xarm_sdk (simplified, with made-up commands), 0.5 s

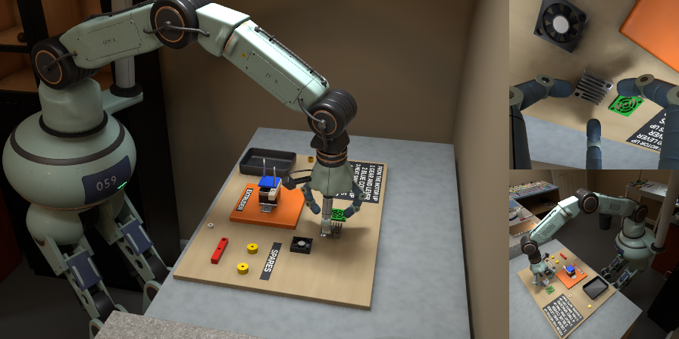R 619 138 48, -3 8 -100, -40 91 9, 55, tips 0 -35 137, 32 18 137, -32 18 137. Base. Camera 1110 -698 717, -56 67 -49, 78 63 -3
arm.set_servo_cartesian([619.0, 137.8, 47.9, 174.9, 0.6, -156.3])
arm.set_gripper_position(332)
arm.move_thumb(0.0, -34.5, 136.5)
arm.move_index(31.5, 17.7, 136.9)
arm.move_middle(-31.8, 17.8, 137.0)
base.move(0.0, 0.0, 0.0)

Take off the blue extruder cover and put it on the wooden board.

arm.set_servo_cartesian([556.1, 137.8, 134.0, 176.5, 0.3, -156.3])
arm.set_gripper_position(324)
arm.move_thumb(0.0, -34.4, 136.8)
arm.move_index(30.8, 17.8, 136.9)
arm.move_middle(-30.2, 17.5, 136.0)
base.move(-0.1, 0.0, 0.0)
